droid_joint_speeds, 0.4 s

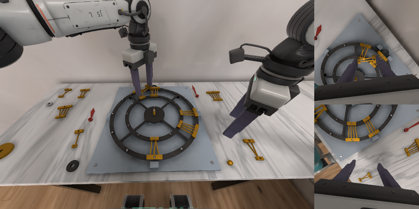R joints 102 61 -77 125 -71 105 15, 341 -240 76, 0 0 -100, 80 -61 0, 82. L joints 111 12 -101 68 -68 92 -70, 527 57 76, 0 1 -100, 83 -56 0, 67. Torso joints 207. Base. Head 0 46. Camera 151 0 358, 70 0 -72, 0 -100 0

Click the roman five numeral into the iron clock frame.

[-0.13, 0.61, 0.18, 0.30, 0.03, 0.08, -1.36, 0.36, -0.08, -0.70, 0.15, -0.43, -0.04, 0.03, -0.42, 0.55, 0.000, 0.000, 0.000, 0.000, 0.00, 0.00]
